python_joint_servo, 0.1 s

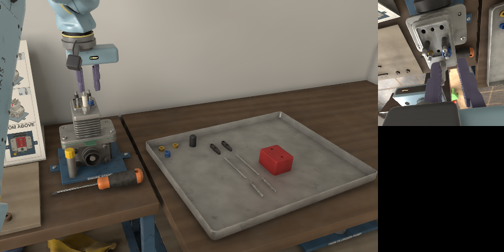R joints 28 29 10 88 -26 75 -39, 557 -197 206, 0 0 -100, 1 -100 0, 22. Torso joints 479. Base. Camera -201 -146 507, 81 -33 -48, -36 -93 3
arm.servo_j([0.495, 0.502, 0.173, 1.540, -0.454, 1.301, -0.674])
arm.gripper.move(0.022)
torso.move(0.479)
base.move(0.000, 0.000, 0.000)

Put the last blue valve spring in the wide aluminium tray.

arm.servo_j([0.495, 0.515, 0.172, 1.562, -0.443, 1.260, -0.658])
